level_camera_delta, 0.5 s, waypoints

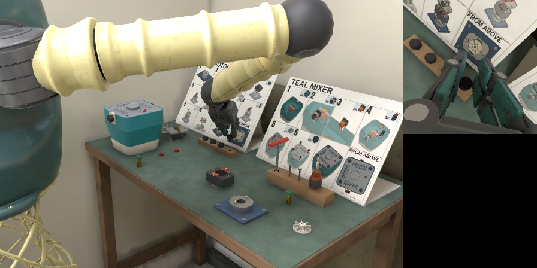R 103 486 1347, 26 72 64, 93 -1 -37, 21. Camera 1383, 0 35 94, 100 0 0

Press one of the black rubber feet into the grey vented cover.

R480479509500500500491
